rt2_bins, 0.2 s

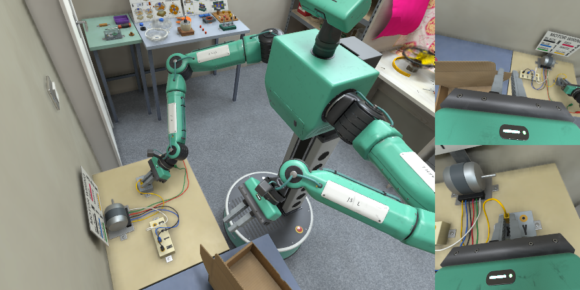R 713 -97 48, 77 2 -64, 3 -100 0, 10. L 555 342 383, 77 0 -64, 1 -100 1, 17. Base. Camera 750 587 1034, -32 -58 -75, -90 43 5

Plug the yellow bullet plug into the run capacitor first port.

0 128 128 128 128 128 128 255 128 128 128 128 128 128 216 128 128 128
